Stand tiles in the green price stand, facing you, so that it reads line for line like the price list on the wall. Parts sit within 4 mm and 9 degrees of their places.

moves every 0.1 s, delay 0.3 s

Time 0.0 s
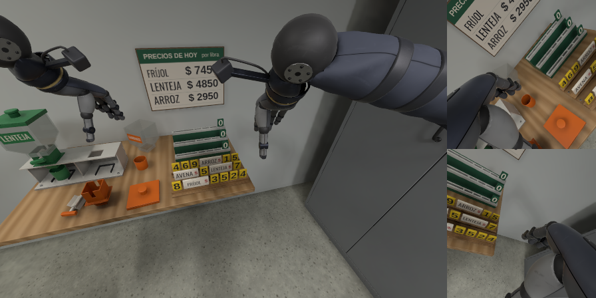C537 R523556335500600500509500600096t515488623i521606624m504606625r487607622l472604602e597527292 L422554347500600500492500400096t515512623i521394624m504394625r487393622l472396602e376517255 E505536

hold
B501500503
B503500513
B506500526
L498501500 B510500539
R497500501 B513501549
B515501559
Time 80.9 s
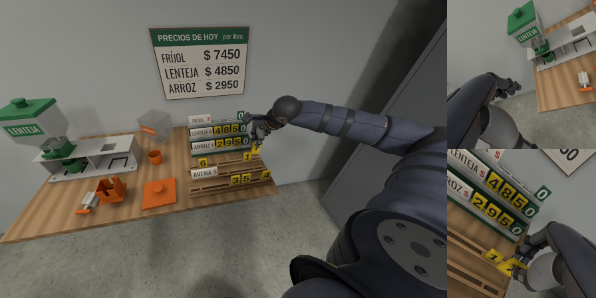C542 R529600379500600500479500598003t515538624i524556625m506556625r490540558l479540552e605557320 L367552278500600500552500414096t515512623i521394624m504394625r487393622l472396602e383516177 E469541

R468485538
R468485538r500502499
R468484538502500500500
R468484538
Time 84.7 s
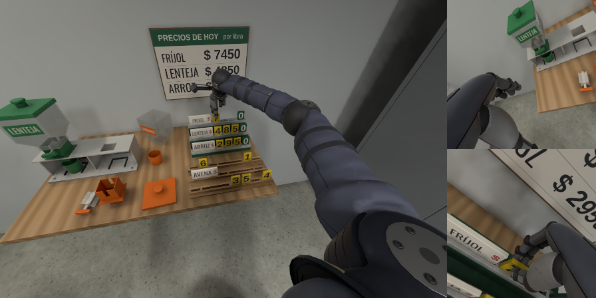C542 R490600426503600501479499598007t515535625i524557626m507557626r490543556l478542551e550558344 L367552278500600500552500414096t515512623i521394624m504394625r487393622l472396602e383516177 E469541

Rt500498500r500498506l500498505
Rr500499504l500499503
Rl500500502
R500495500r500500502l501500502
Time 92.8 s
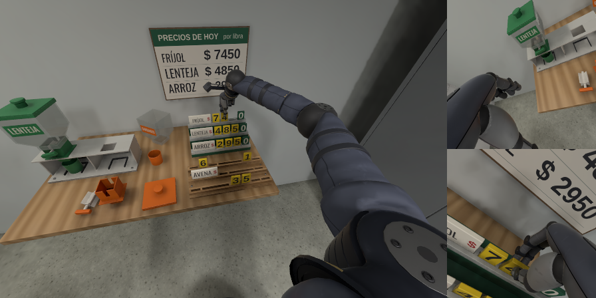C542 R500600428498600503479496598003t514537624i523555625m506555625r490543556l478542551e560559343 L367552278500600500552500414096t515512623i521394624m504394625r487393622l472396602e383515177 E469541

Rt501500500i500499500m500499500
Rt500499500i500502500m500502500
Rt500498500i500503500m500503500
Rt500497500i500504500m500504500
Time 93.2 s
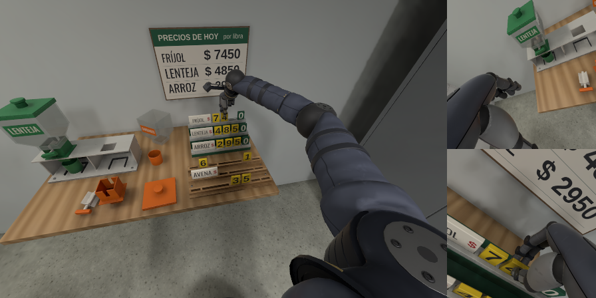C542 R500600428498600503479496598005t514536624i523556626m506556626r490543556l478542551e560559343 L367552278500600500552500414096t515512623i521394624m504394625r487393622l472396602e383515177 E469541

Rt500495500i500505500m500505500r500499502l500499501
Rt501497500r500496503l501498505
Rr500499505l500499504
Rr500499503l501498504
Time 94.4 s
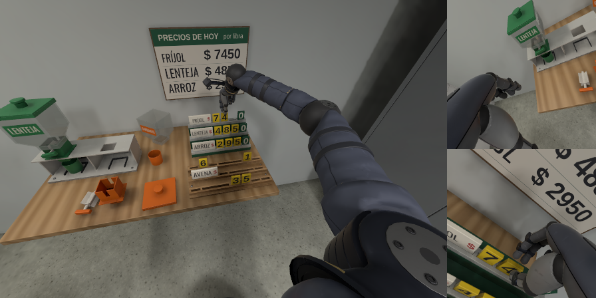C542 R502592421498600504479496598016t515531624i523562626m506563626r490540566l478539559e565556342 L367552278500600500552500414096t515512623i521394624m504394625r487393622l472396602e383515177 E469541

R514516446498500499500
R514516446
R514516446
R515516446498500500500
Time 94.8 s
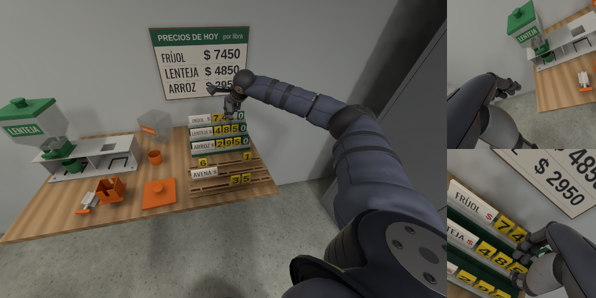C542 R507596402499600504479496598016t515531624i523562626m506563626r490540566l478539559e582558336 L367552278500600500552500414096t515512623i521394624m504394625r487393622l472396602e383515177 E469541

R515516447
R515516447498500499500
R514516446498500499500
R513518448
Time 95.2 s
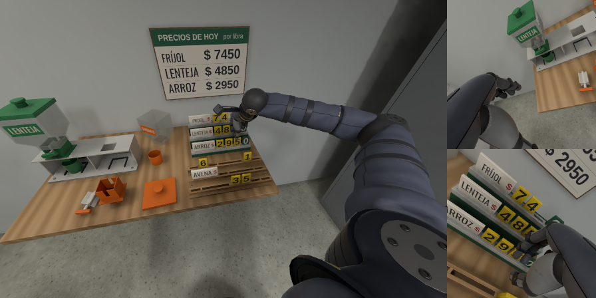C542 R514603377499600503479497598016t515531624i523562626m506563626r490540566l478539559e596559327 L367552278500600500552500414096t515512623i521394624m504394625r487393622l472396602e383515177 E469541

R513521451498500499500
R511527461
R506531477
R502530490
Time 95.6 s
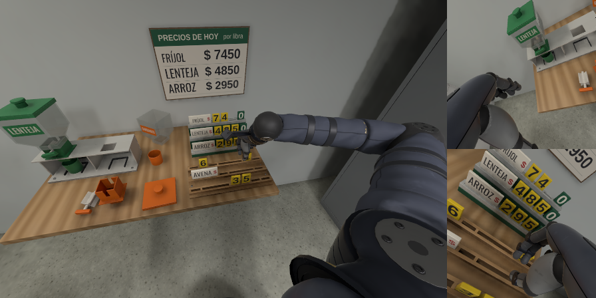C542 R519610358500600501479499598016t515531624i523562626m506563626r490540566l478539559e605560319 L367552278500600500552500414096t515512623i521394624m504394625r487393622l472396602e383515177 E469541

R501523497
R500514500
R500505500
hold
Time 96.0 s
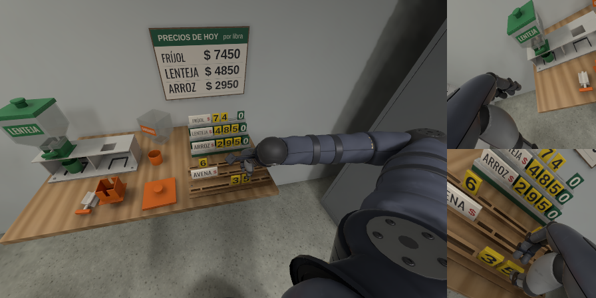C542 R521621352500600500479500598016t515531624i523562626m506563626r490540566l478539559e607562317 L367552278500600500552500414096t515512623i521394624m504394625r487393622l472396602e383515177 E469541

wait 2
Rt500505500i500494500m501494500
hold
Rt500505500i500494500m500494500
Rt500505500i500494500m500494500
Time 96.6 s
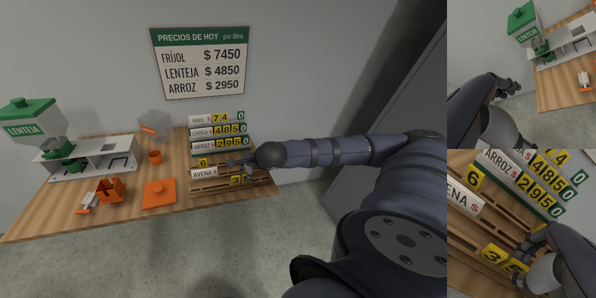C542 R521623352500600500479500598016t515531624i523562626m506562626r490540566l478539559e606562318 L367552278500600500552500414096t515512623i521394624m504394625r487393622l472396602e383515177 E469541

Rt500500499i500493500m500496500
Rt500506498i500497498m500497498
Rt501513495i499496497m499496496r500500497l501501498
Rt502519493i498495496m499494496
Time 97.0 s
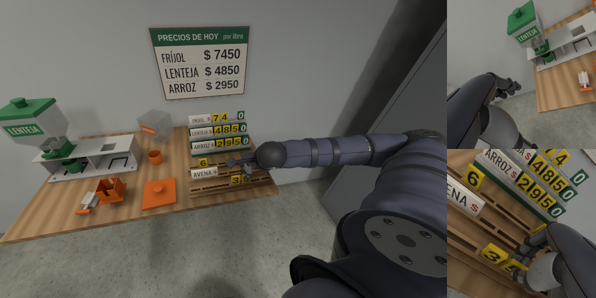C542 R521623352500600500479500598005t515535625i524555627m507555627r490540566l478539559e606562318 L367552278500600500552500414096t515512623i521394624m504394625r487393622l472396602e383515177 E469541

R500495500t502517494i498493497r500500497l501500497
R500487500t502515495r500500497l500500498
R500474502l500500498
R500461504r499500497l500500498
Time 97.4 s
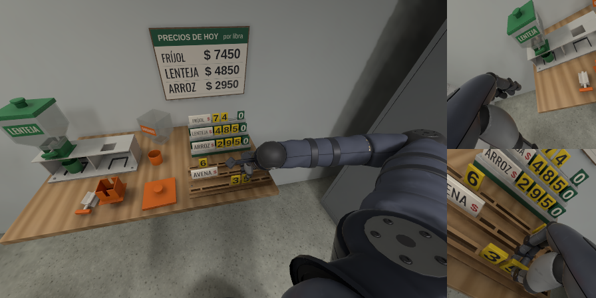C542 R521623352500600500479500598003t515537624i524555625m506555625r491540563l479540557e606562318 L367552278500600500552500414096t515512623i521394624m504394625r487393622l472396602e383515177 E469541

R498457514
R496462529r500501497l500501498e492491509 Le500500501
R494470542
R493478549r500501498l500501498
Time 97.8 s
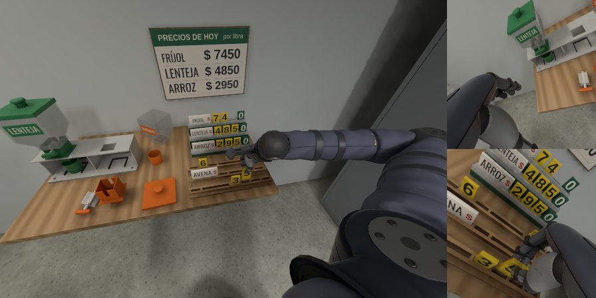C542 R521608355500600501479499598003t515537624i524556625m506555625r490540559l479540554e607560318 L367552278500600500552500414096t515512623i521394624m504394625r487393622l472396602e383515177 E469541

R493483551
R494485552501501501500
R493485552502501501500i498491497r500501499l500501499
R493485552
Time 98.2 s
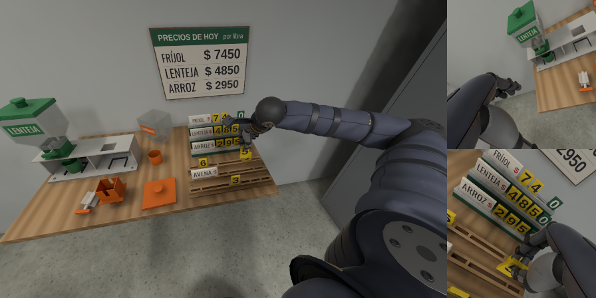C542 R518597374500600500479500598003t515537624i524556625m506555625r490541557l478541552e600557324 L367552278500600500552500414096t515512623i521394624m504394625r487393622l472396602e383515177 E469541

R493484552
R493484552r499501499e471493517
R493485552502500500500e469492517
R493485552
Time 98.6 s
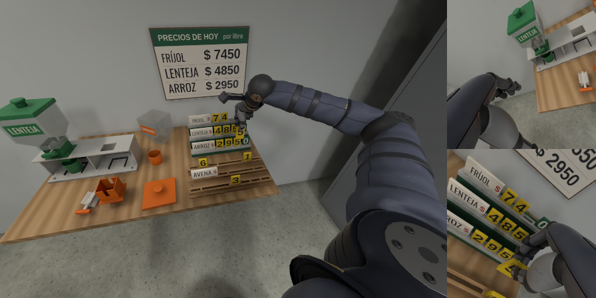C542 R515592393500600500480500598003t515537624i523555626m506555625r490542556l478542551e589557332 L367552278500600500552500414096t515512623i521394624m504394625r487393622l472396602e383515177 E469541

R494489552
R494496550
R495508540502500500500
R497520525
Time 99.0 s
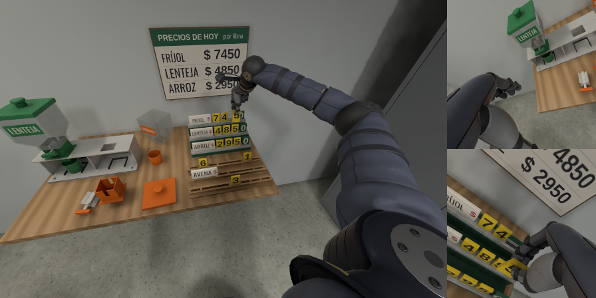C542 R512585416499600501480499598003t515537624i523555626m506555625r490543556l478542551e574553339 L367552278500600500552500414096t515512623i521394624m504394625r487393622l472396602e383515177 E469541

R499525512
R501522504
R501513500
R500506499
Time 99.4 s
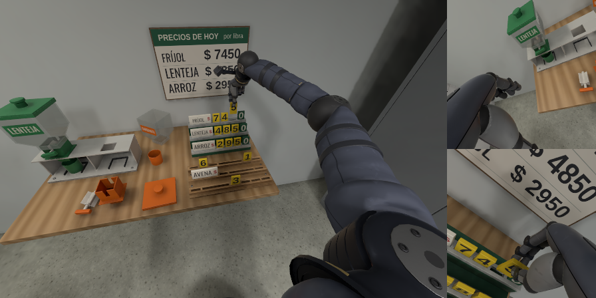C542 R510590430499600502479498598003t515537624i523555626m506555625r490543556l478542551e564555342 L367552278500600500552500414096t515512623i521394624m504394625r487393622l472396602e383515177 E469541

hold
R500500500
hold
hold
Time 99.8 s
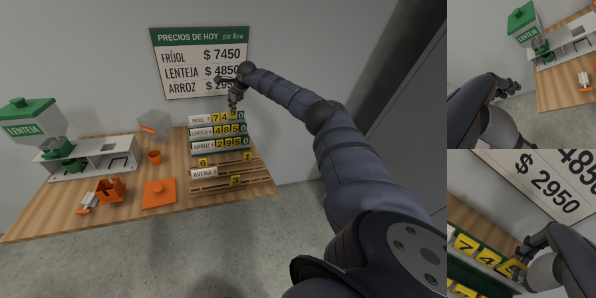C542 R510594430499600502480497598003t515537624i523555626m506555625r490543556l478542551e565557342 L367552278500600500552500414096t515512623i521394624m504394625r487393622l472396602e383515177 E469541

R500502500
R500503500500499499500
R500504500
R499505500
R500506500
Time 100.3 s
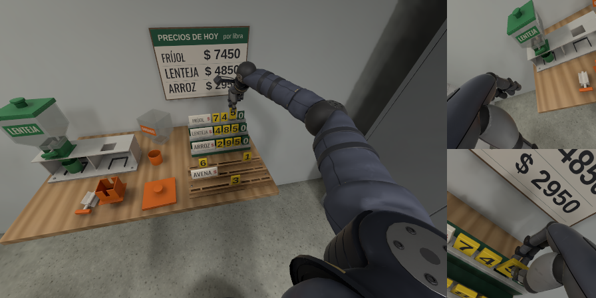C542 R510595430500600503479497598003t515537624i523555626m506555625r490543556l478542551e565557342 L367552278500600500552500414096t515512623i521394624m504394625r487393622l472396602e383515177 E469541

R500506500
R500506500
R500506499
R500505499
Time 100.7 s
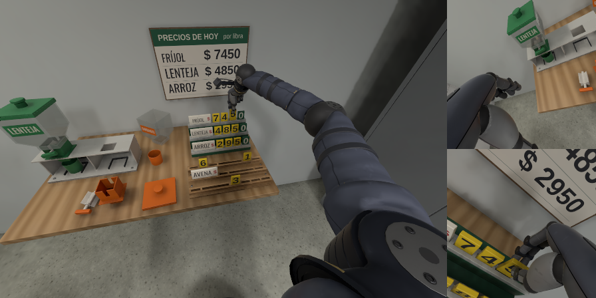C542 R510597431500600503479498598003t515537624i523555626m506555625r490543556l478542551e565558342 L367552278500600500552500414096t515512623i521394624m504394625r487393622l472396602e383515177 E469541

R501504500
hold
hold
Rt501511497i499493498m500495498
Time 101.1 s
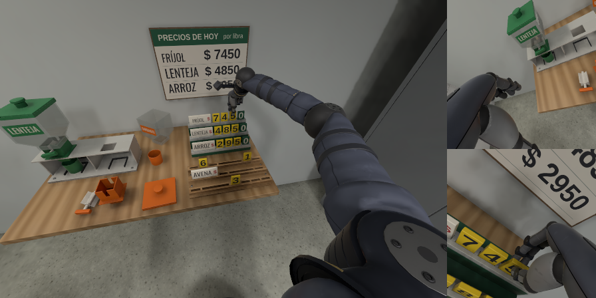C542 R510600430500600503479498598003t515537624i523555626m506555625r490543556l478542551e565559342 L367552278500600500552500414096t515512623i521394624m504394625r487393622l472396602e383515177 E469541

Rt500504499i500498499m500498499
Rt500499500i500501500m500501500
Rt500498500i499502500m500502500
Rt500497500i500503500m500503500
Rt500496500i500504500m500504500
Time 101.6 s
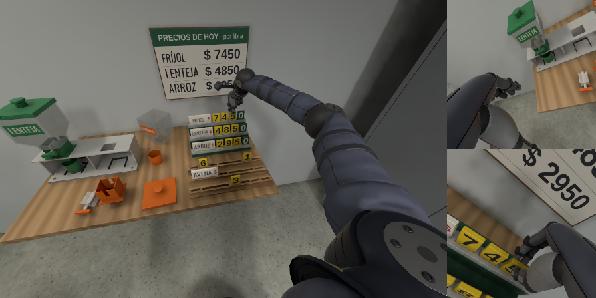C542 R510600430500600503479498598004t515536624i524556626m507556625r490543556l478542551e565559342 L367552278500600500552500414096t515512623i521394624m504394625r487393622l472396602e383515177 E469541

Rt500496500i500505500m500505500r500500503l501498503
Rt500498500r500499503l500499503
Rr500498507l500499504
Rr500499503
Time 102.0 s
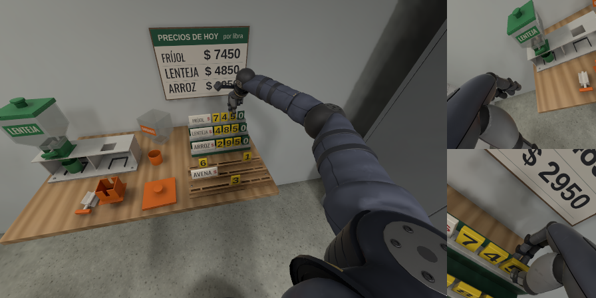C542 R510600430500600503479498598013t515532624i524560626m506560625r490543556l478542551e565559342 L367552278500600500552500414096t515512623i521394624m504394625r487393622l472396602e383515177 E469541

R500498500r500500502
R500491500r500500502l501498503
R500482499
R502469497r500500502l501499503
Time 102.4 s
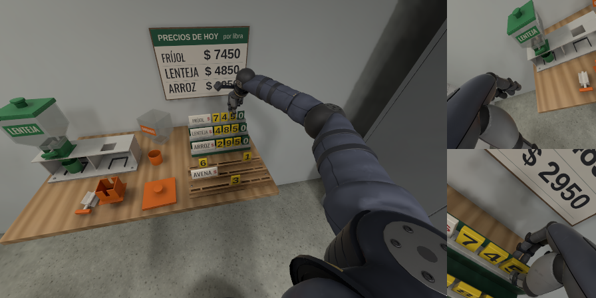C542 R510600430500600503479498598017t515531624i523563626m507563625r490541562l478540556e565559342 L367552278500600500552500414096t515512623i521394624m504394625r487393622l472396602e383515177 E469541

R507460493r500500502
R518462484r500500502
R529471475499500500500
R537480470
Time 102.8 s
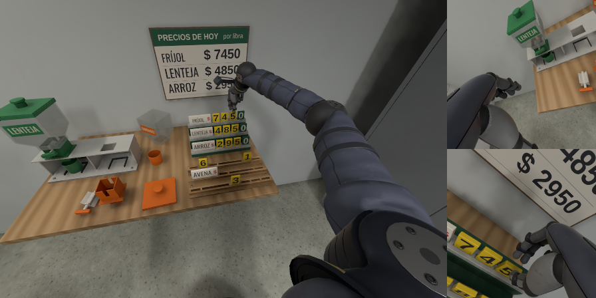C542 R512588429500600503479497598017t515531624i523563626m507563625r490541565l479539559e566554342 L367552278500600500552500414096t515512623i521394624m504394625r487393622l472396602e383515177 E469541

R539487467
R539491465
R539491465498500500500
R538490466
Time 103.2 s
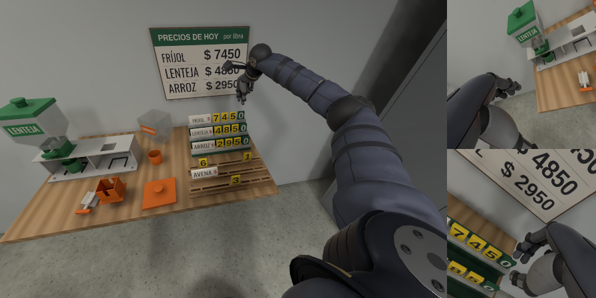C542 R523579419500600503479498598017t515531624i523563626m507563625r490541566l479539559e583552335 L367552278500600500552500414096t515512623i521394624m504394625r487393622l472396602e383515177 E469541

R536491468
R531493473499501500500
R525494478
R518496484498500500500
